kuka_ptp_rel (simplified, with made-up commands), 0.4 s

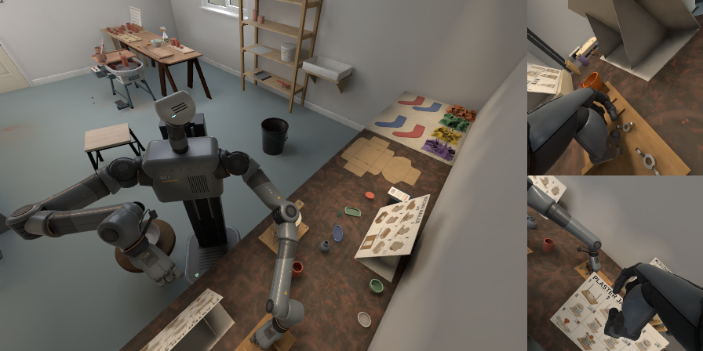R joints 67 68 -46 136 79 -72 40, 468 -38 1138, -1 0 -100, 71 70 0, 14, tips 17 25 107, 26 67 109, 6 44 75, -13 40 67. L joints 43 47 -52 66 98 -51 -58, 632 247 765, 1 0 -100, -43 90 -1, 7, tips 17 -30 107, 25 -63 109, 6 -44 75, -13 -40 66. Torso joints 674. Base. Camera 769 182 1859, -68 15 -72, 17 98 4

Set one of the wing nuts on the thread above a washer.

R: PTP_REL {A1 0.00, A2 0.02, A3 0.01, A4 0.05, A5 -0.01, A6 0.00, A7 0.03}
R: GRIP(14.4)
L: PTP_REL {A1 -0.14, A2 -2.00, A3 0.21, A4 -3.12, A5 0.12, A6 0.24, A7 -2.19}
L: GRIP(6.0)
